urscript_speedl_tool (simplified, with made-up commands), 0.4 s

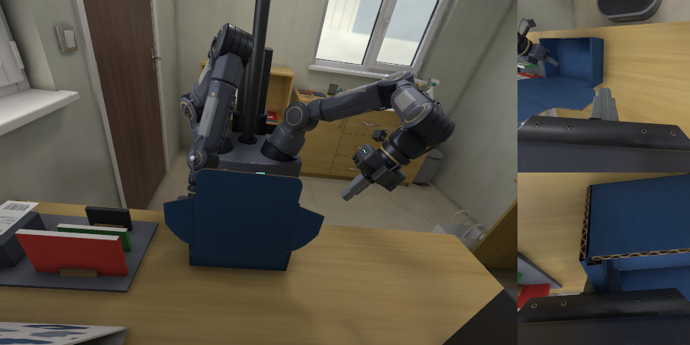R -108 531 466, 1 84 -54, 100 0 2, 9. L 261 335 482, -47 88 3, 88 47 -5, 0. Base. Camera 560, 7 53 85, 99 -12 0

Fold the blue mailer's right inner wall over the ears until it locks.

right: speedl(in_tool([0.006, 0.000, 0.007, 0.00, 0.01, 0.00]), a=5)
right: rq_move(186)
left: speedl(in_tool([0.000, 0.000, 0.000, 0.00, 0.00, 0.00]), a=5)
left: rq_move(255)
set_base([0.000, 0.000, 0.000])
